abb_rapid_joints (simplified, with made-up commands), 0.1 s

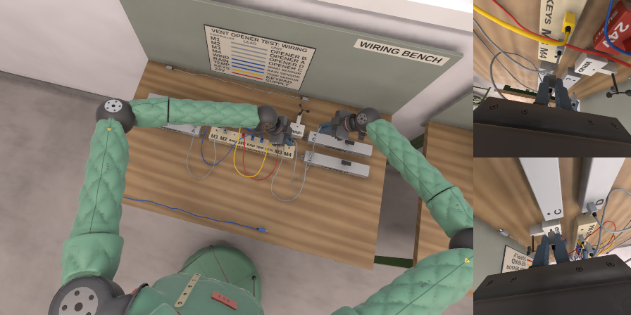R joints 79 53 -101 88 118 -52 -70, 830 -279 115, 1 58 -82, -100 1 -1, 13. L joints 76 23 -98 95 90 -44 -23, 742 -158 119, -2 -58 -82, 100 -1 -2, 13. Torso joints 810. Base. Camera 304 -46 1265, 27 7 -96, 24 -97 0
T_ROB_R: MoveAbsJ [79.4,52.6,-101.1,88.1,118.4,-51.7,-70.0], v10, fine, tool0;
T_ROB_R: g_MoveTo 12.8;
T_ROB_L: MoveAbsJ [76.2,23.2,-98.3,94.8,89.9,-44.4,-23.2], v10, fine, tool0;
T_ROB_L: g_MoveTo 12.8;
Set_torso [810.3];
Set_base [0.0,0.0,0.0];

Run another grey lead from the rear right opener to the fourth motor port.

T_ROB_R: MoveAbsJ [78.2,52.2,-100.9,87.3,118.3,-51.3,-70.7], v60, fine, tool0;
T_ROB_R: g_MoveTo 0.0;
T_ROB_L: MoveAbsJ [75.2,23.2,-98.4,94.4,88.9,-43.4,-23.7], v80, fine, tool0;
T_ROB_L: g_MoveTo 0.0;
